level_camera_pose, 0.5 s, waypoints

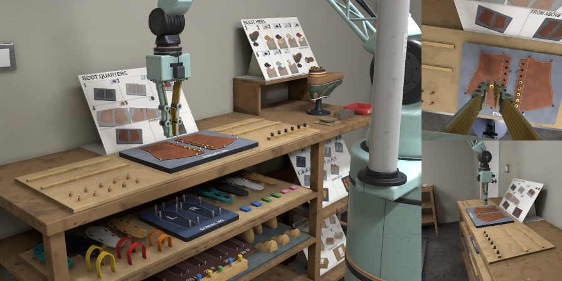R -139 375 1558, -1 100 -2, 72 2 70, 12. Camera 477, -1 26 97, 100 2 0
R465594639499600498572502570012

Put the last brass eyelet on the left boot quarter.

R471602650500600500572500570007
